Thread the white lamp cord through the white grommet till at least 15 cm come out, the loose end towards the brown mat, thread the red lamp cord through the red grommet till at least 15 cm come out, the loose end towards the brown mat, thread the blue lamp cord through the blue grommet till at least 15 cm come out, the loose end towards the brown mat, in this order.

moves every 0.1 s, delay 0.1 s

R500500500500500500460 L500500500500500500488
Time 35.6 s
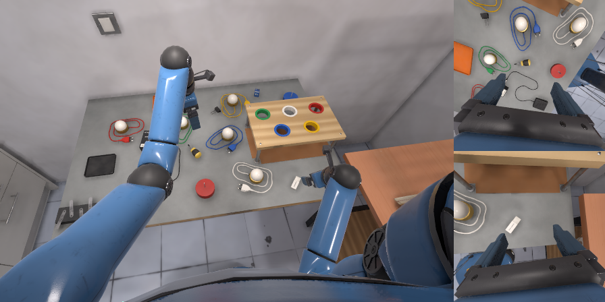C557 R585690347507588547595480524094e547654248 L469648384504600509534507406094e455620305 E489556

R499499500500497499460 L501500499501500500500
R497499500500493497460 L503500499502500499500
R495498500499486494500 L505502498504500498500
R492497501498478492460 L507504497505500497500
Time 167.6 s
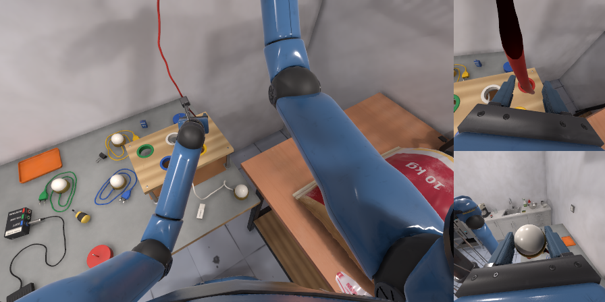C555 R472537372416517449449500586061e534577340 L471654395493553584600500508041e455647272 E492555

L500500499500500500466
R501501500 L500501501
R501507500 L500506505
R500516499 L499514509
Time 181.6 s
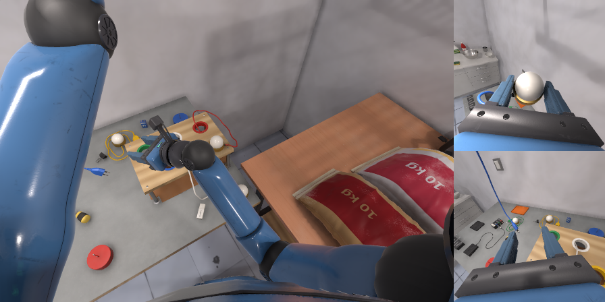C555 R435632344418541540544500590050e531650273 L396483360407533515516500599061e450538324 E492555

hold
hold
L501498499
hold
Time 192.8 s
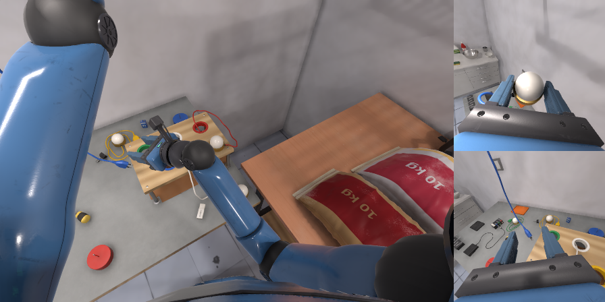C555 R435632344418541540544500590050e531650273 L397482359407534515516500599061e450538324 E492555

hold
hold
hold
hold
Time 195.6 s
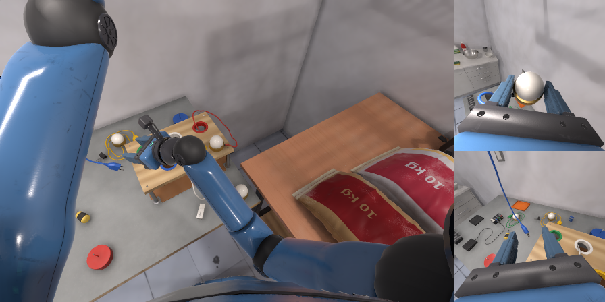C555 R429635345420549535538497592050e525647277 L397482359407533515516500599061e450538324 E492555

R456522505494488475500
R462519504493489476500
R470515502492491478500
R475516501493493482500
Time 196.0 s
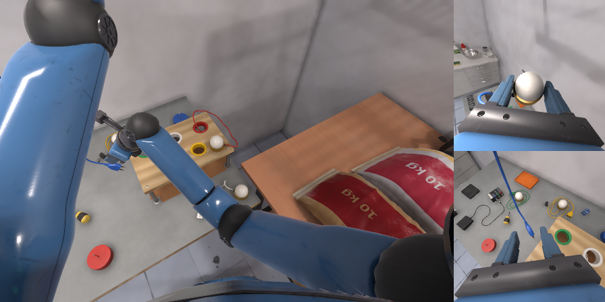C555 R411644347437576517520495598044e504631291 L397482359407534515516500599061e450538324 E492555

R475522501495496488500
R477525502497498494500
R483521501
R490513501
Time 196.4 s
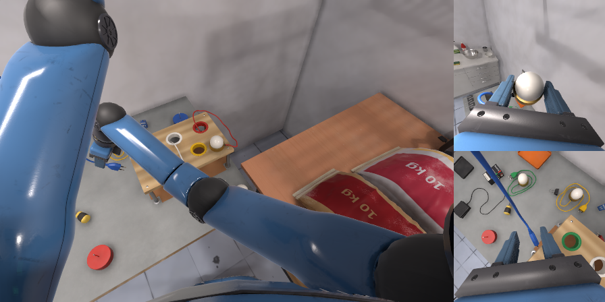C555 R399654349453588506512500599044e490613298 L397482359407533515516500599061e450538324 E492555

R496506501
hold
R501500499
hold
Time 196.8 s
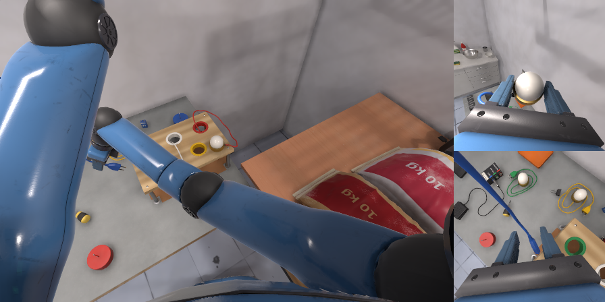C555 R396658349453588506512500599044e488610298 L397482359407534515516500599061e450538324 E492555

R499502499500500500492
R497507500
R495510501
R494512501500501499500
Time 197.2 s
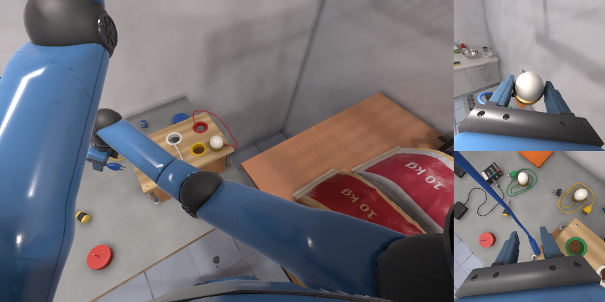C555 R395660349453588506512500599036e487608299 L397482359407533515516500599061e450538324 E492555

R495509500
R498504499
hold
hold
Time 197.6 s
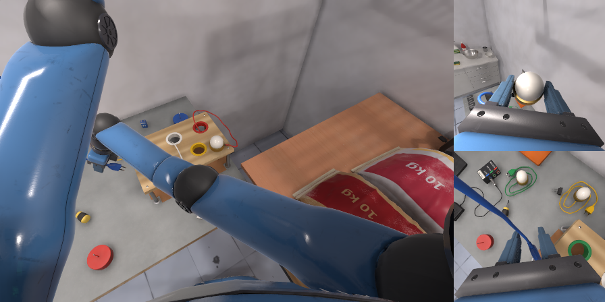C555 R394663349454589506513500599036e486605299 L397482359407534515516500599061e450538324 E492555

R501500499500500500464
hold
hold
hold
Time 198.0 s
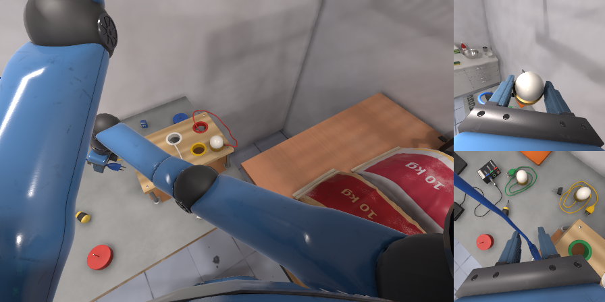C555 R393663349454589506513500599032e485605299 L397482359407533515516500599061e450538324 E492555

hold
hold
hold
hold
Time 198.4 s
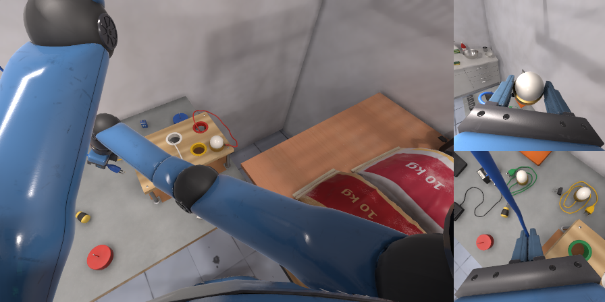C555 R394663349454589506513500599006e486605299 L397482359407534515516500599061e450538324 E492555

hold
hold
hold
hold
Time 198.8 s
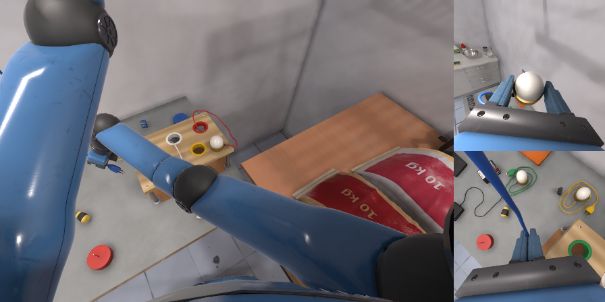C555 R394663349454589506513500599006e486605299 L397482359407534515516500599061e450538324 E492555

R502499500501500502500 L502498499
R507499500502501504500 L504497499
R514500500502503507500 L508496500500501502500
R521500500503505511500 L513495502500501503500
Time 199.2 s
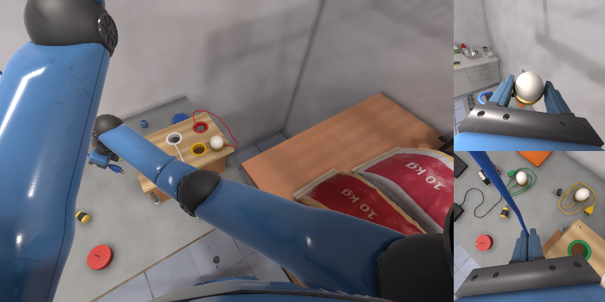C555 R396663349450586508514499599006e491615297 L397482359407533515516500599061e452538324 E492555

R527500500504506514500 L517494503501500503500
R530499500505506516500 L521491503501500504500
R530499501505506516500 L524490504501501506500
R529499501505506516500 L526489505501501506500
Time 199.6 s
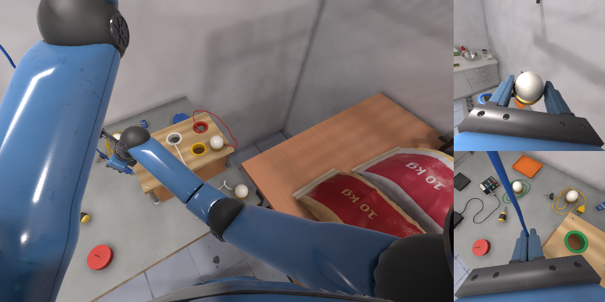C555 R407663350435574518523496597006e508635288 L405479361405528516517500599061e458538323 E492555

R529499500505506516500 L528489506501501506500
R530498500505506515500 L528488506501501506500
R530498501505507515500 L528489506501501507500
R530499501505507516500 L526489505501501506500
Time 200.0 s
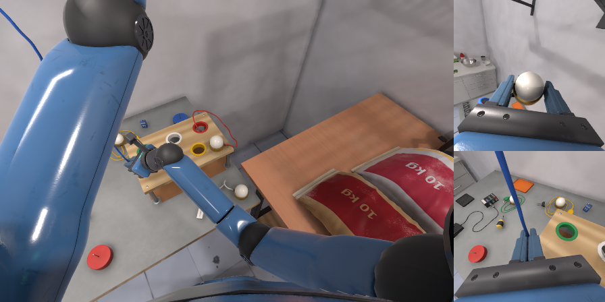C555 R420663350422555529533496594006e525647278 L417475365403519518518500598061e467536321 E492555

R531499501505506516500 L523491504501501505500
R530498501505506516500 L518492503501501504500
R528498501505506515500 L514494503500501504500
R522499501504505511500 L509495502
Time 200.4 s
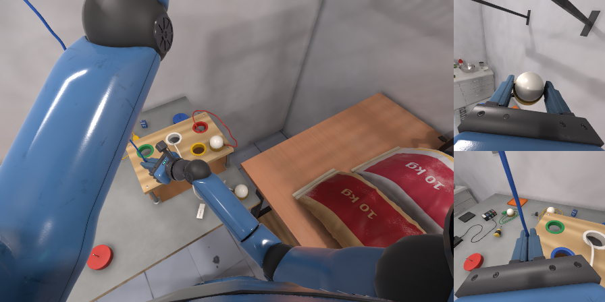C555 R431662350415536539541498591006e535652270 L425472367403513519519500598061e471535319 E492555

R515500501502503508500 L505497501500500502500
R507500500501502504500 L502498500
hold
hold
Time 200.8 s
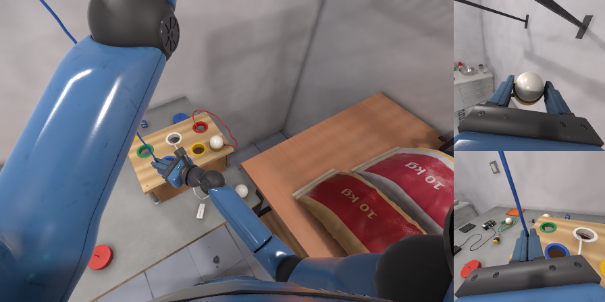C555 R438662351414524545546500589006e541654264 L428471367402510519519500598061e473534318 E492555

hold
hold
L501498498
hold
hold
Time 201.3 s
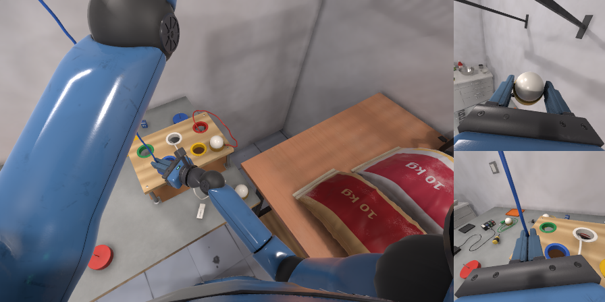C555 R438662351414524545546500589006e541654264 L428471367402510519519500598061e473534318 E492555

R500499501
R500499509498501497500 L502500502500501499500
R499500517497503494500 L504502505500503498500
R499500526495505491500 L507503509499504498500
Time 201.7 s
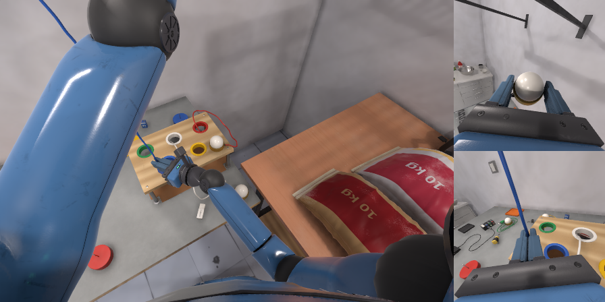C555 R438662354415528545547500588006e539653267 L429471368403512520521500598061e473534318 E492555

R499501533493506489500 L509506511499505497500
R500506533493506490500 L509512511499505496500
R500512527495505491500 L508518510499505497500
R500516514497503495500 L507521508499504498500
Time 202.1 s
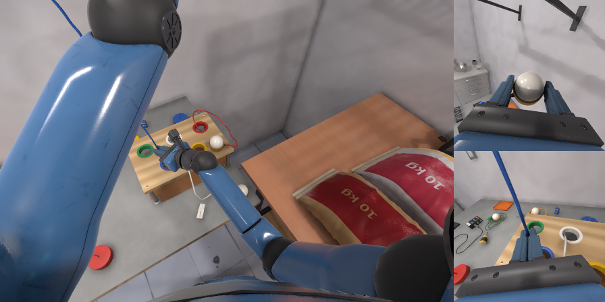C555 R438663366423542548553501585006e533650275 L432475372405517526527500596061e474533318 E492555

R500518503 L506522506499503498500
R501518499 L505521504500502498500
R501517498501500500500 L505520503500502498500
R501516499 L506520504499502498500
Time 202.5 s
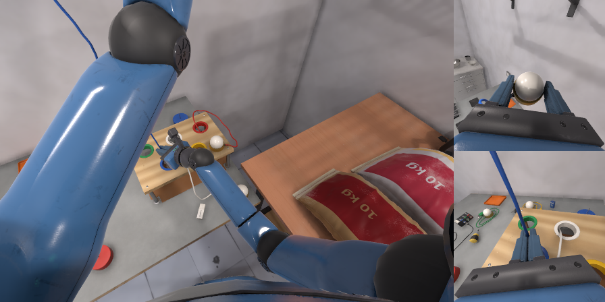C555 R438672369426547549556501583006e531649278 L434486376407521531532500595061e475544320 E492555

R500516499 L505520505499502498500
R500516500 L504519505500502499500
R500514500500500500518 L504517504500502499500
R500507499 L503510502
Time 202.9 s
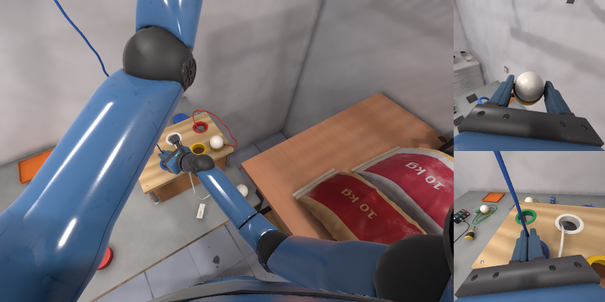C555 R438680369427547549556500583006e531649278 L436495379409523534535500594061e476552321 E492555

R500501499
hold
hold
hold
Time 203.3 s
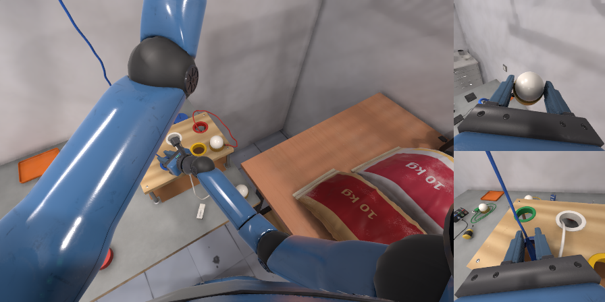C555 R438681369426547549556500583024e531649278 L437497379409524535536500593061e476552321 E492555

R501499499500500500504
R505497496499500499500
R511493492499500498500
R518486488498500497500 L501501498
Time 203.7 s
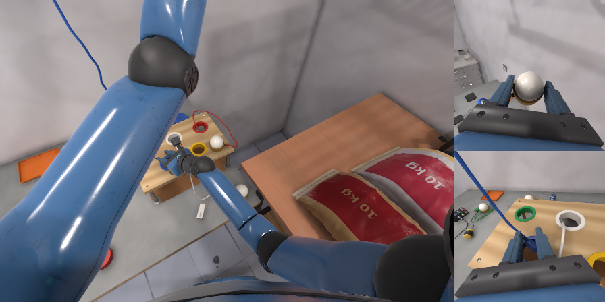C555 R439680369427547549556500583028e531649277 L437497379409524535536500593061e476552321 E492555

R522478484498500497532 L501503498
R518468487498500497500 L501506498
R512461491498500496500 L501509498
R508459494498500496500 L500511499
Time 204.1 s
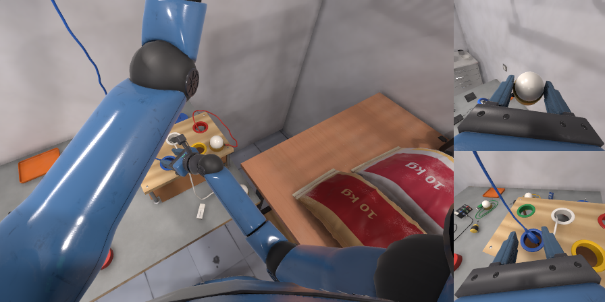C555 R447669363429553547556500583060e536651272 L437499379409524535536500593061e476556322 E492555

R506463496498500497500 L499511500
R504472498498500498500 L499508500
R502480498 L500505500
R501489498
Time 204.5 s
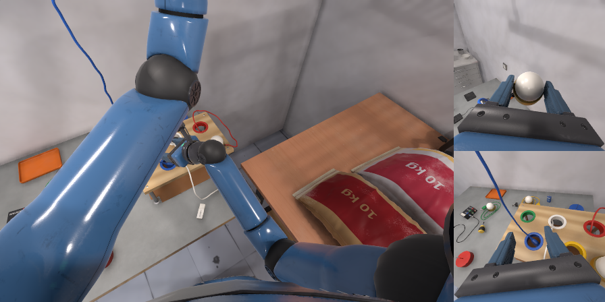C555 R450655361432557546556500583060e535650274 L437504379409524535536500593061e477560322 E492555

hold
hold
hold
R492500499500499499496
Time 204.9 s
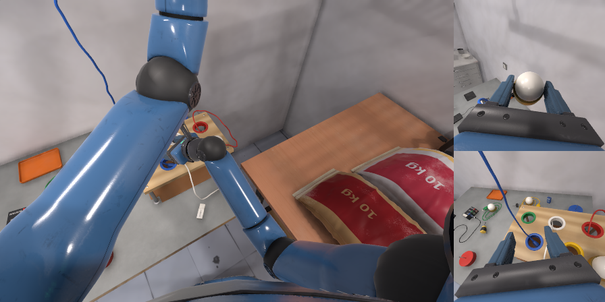C555 R450653361432557546556500583060e534650275 L437504379409524535536500593061e476560322 E492555

R481501499500497499500 L500499499
R468501498500495500500
R457502498499494500500
R453501504500495500500
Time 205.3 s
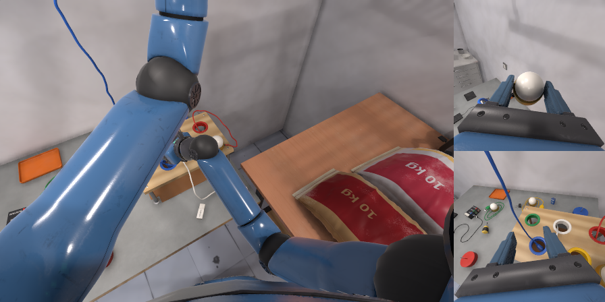C555 R439654360430557542551500586056e527647279 L437504379409524535536500593061e476560322 E492555

R455500510500496500460
R467500511500498500460
R480499509500500500460
R491499504500500500472
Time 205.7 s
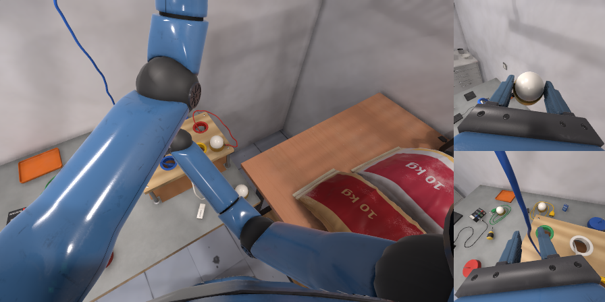C555 R423655364428558538547500588020e518641287 L437505379409524535536500593061e477560322 E492555

hold
hold
R502501499 L501500498500501500500
R504507500500501500500 L500507499
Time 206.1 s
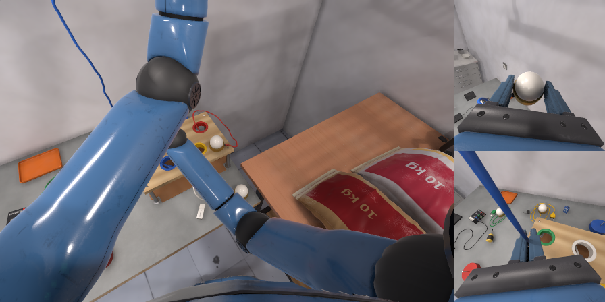C555 R421654365428558538547500588008e517641287 L437504379409524535536500593061e476560322 E492555

R508514501 L500515500499501499500
R513522502500502499500 L500524500499502498500
R517528503500503499500 L501531500499503497500
R519532502499503499500 L502535499499503497500
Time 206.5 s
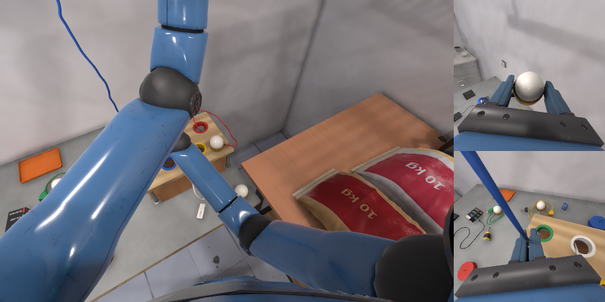C555 R425662366429559540549500587008e521643285 L437513379411527537539500592061e476570322 E492555

R518530502499503499500 L502535499498502498500
R518530502500503499500 L501534499498502498500
R517530502500503499500 L500533499499503497500
R515525501 L500527499499502497500
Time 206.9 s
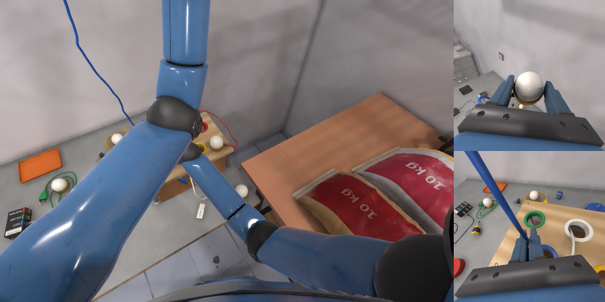C555 R433676367432560542553500585008e526646282 L437529380414532540543500590061e475583320 E492555

R511517501500502499516 L500519499499501498500
R506509500 L501509499
hold
hold
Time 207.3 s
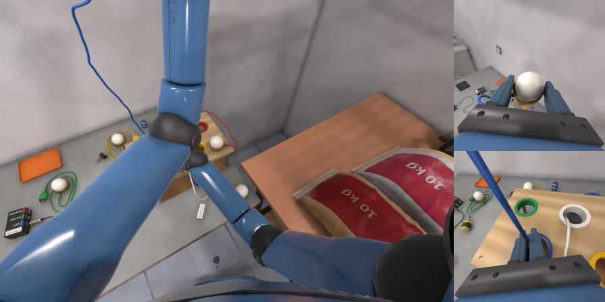C555 R437683368434561544555500584023e527647280 L437537380416534542544500590061e474587320 E492555

R501498499500500500504
R505496496
R511493492
R519486487
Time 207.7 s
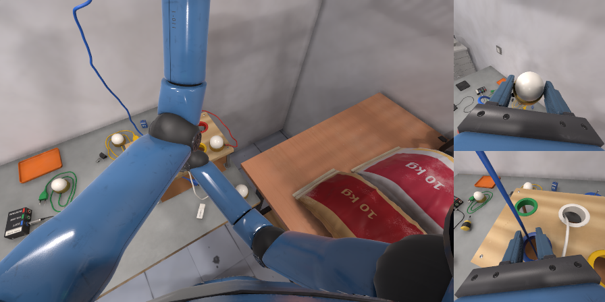C555 R439681367434561544555500584028e529648279 L437536380416534542544500590061e475587320 E492555

R523477485500500501532
R520466488 L501498498
R513458494501500501500
R508457497501500501500
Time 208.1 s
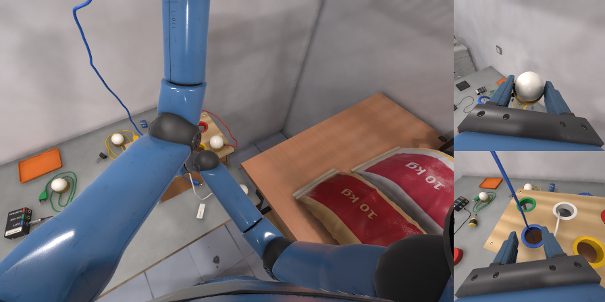C555 R447670362433560544555500584060e534651274 L437536380416534542544500590061e474587320 E492555

R506460499501500501500
R504469500501500501500
R503480499
R502490499500499501500
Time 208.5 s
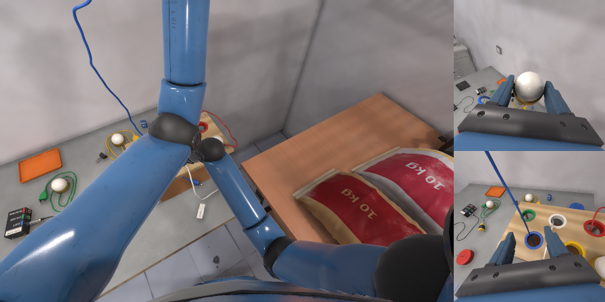C555 R450655361432558545555500583060e534650275 L437536380416534541544500590061e475587320 E492555

R501496499
R500499499500500500500
hold
hold
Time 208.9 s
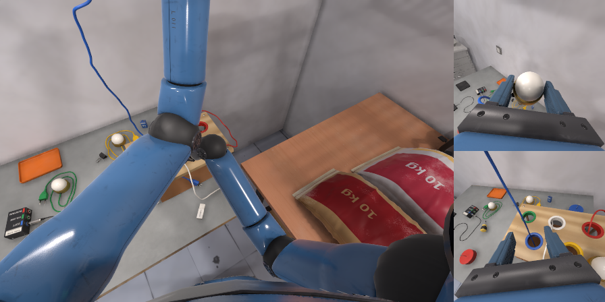C555 R450653361432558545555500584060e534650276 L437536380416534542544500590061e474587320 E492555

hold
hold
R494499500500499500496
R486499502500498501500
R475500504500497501500
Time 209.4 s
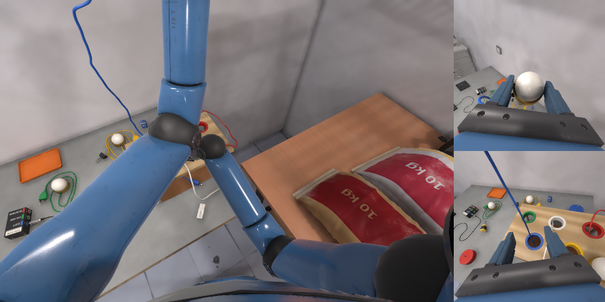C555 R449653361432558544554500584060e533650276 L437536380416534542544500590061e474587320 E492555

R467501507501497500500
R465500511501498500500
R468499514500499500460
R476499512500499500460
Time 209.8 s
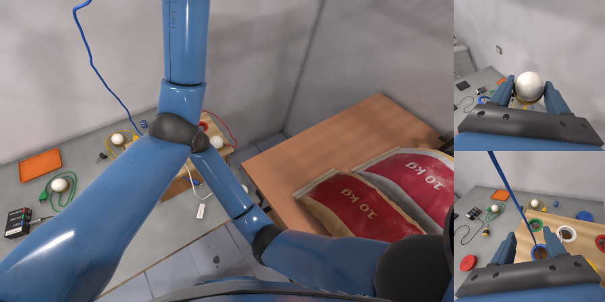C555 R434654365429557542551500586049e524644284 L437536380416534542544500590061e475587320 E492555

R485499508500500500460
R494499504
hold
R501499499
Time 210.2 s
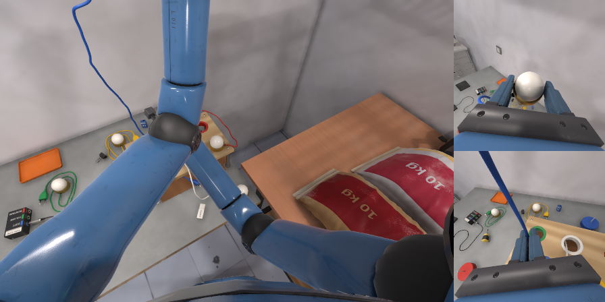C555 R428653369429557541550500586007e521642287 L437536380416534541544500590061e475587319 E492555

R501500499 L500500499
R502507499 L500506499500501500500
R504515499 L500513499499501499500
R507523499500501500500 L500522499499502498500
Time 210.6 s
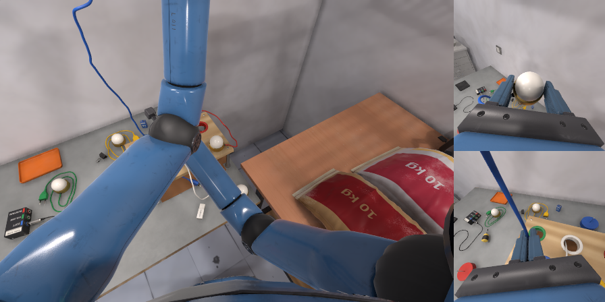C555 R429656369429558541550500586007e522643286 L437539380416535542545500589061e474590319 E492555

R509528499499502499500 L501529500499502498500
R510531499499502499500 L501533500498502497500
R510532499500502499500 L501533499498502497500
R510533499500502499500 L501533499499502497500
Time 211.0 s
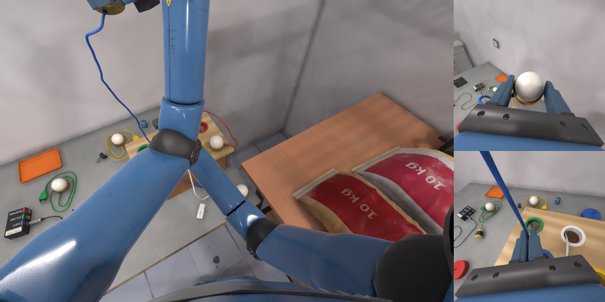C555 R432668369431559542553500585007e525645283 L437552380419539544548500588061e472600316 E492555

R510531498 L501531499499502497500
R508524498499501499500 L501525499498501498500
R506518499499501499517 L501517499499501499500
R503509500 L501508499
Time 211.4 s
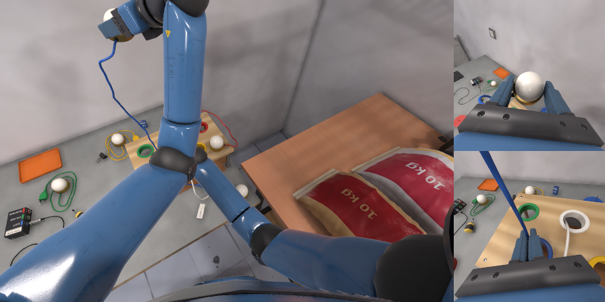C555 R436681368433560543554500584007e527646281 L438565380422543545550500587061e470608312 E492555

hold
R500499499
hold
hold
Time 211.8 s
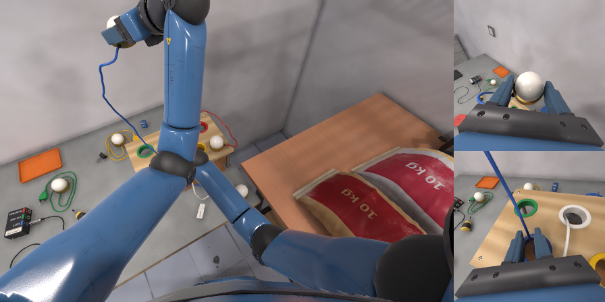C555 R437682368433560543554500584024e527647281 L438566380422544545550500586061e470608312 E492555

R501498499500500500504
R507495495
R514491490
R525484484500501500500
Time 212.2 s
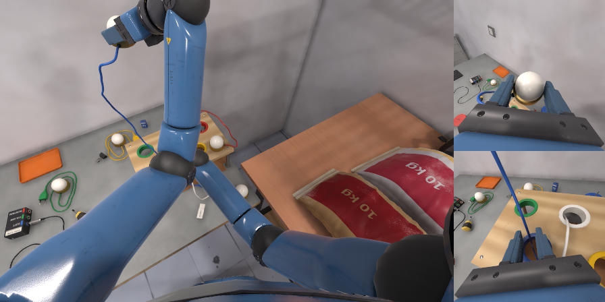C555 R439681367433560543554500584028e530648278 L438566380422544545550500586061e470608312 E492555

R535477479501501500522 L500499498
R540473476500502500500 L494502495502501501500
R542471476499504500500 L485506492504501502500
R542470478500504499500 L472514488507501503500
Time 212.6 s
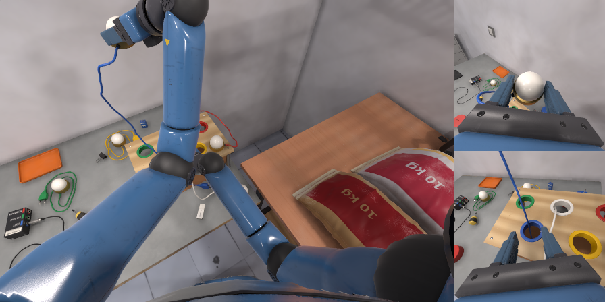C555 R454671358434560545557500582050e540653267 L435567379422542547551499586061e467612311 E492555

R541470478500504499500 L460520484509501504500
R539472479499504499500 L453524481508500505500
R536474480499504499500 L451526480507500506500
R528479484500503500500 L452530480505500506500
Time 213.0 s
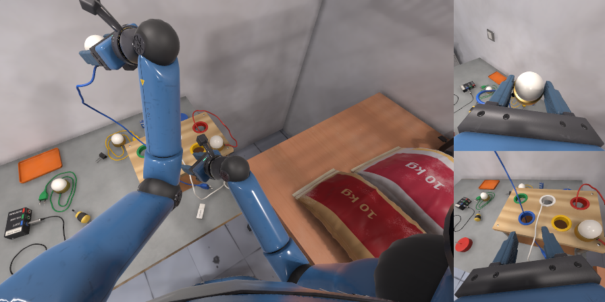C555 R472658349438561549562500578050e548655257 L418577372421531552552492585061e455629299 E492555

R519486490500502500500 L456534481502500506500
R510494495 L461539484499500506500
L464544488496501506500
R500500500 L466547490495501505500
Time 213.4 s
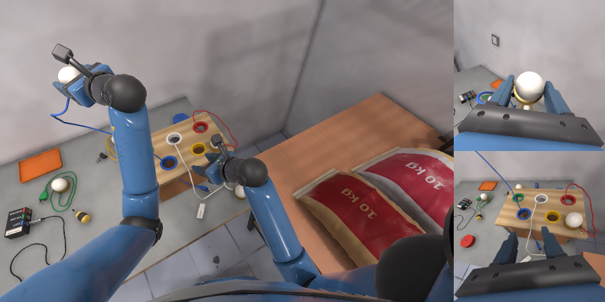C555 R479653345439561551564500577050e550655254 L399593365419524553554495584061e445643282 E492555

L467549490494501503500
L468550490494502502500
L470550490494502501500
L474552491494502500500
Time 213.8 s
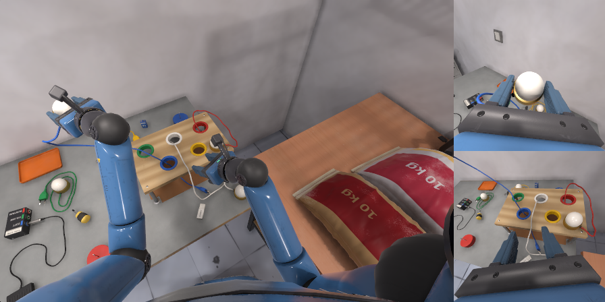C555 R479653345439561550564500577050e550655254 L384616361419525553556505583061e441650265 E492555

L478555493494503499500
L485558496495504497500
L492560499495505496500
L497561501494506495500
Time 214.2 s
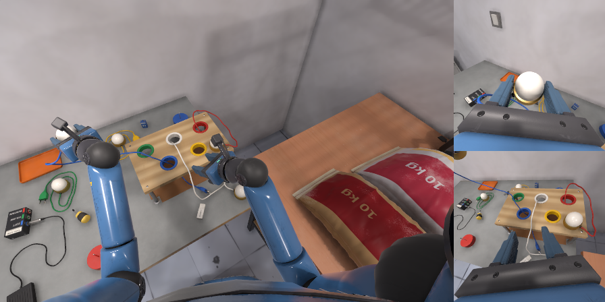C555 R479653345439561550564500577050e550655254 L375641359423532555561510579061e440653254 E492555

L499561501495506495500
L500560501496506494500
L501561502496505493500
L503561503497505492500
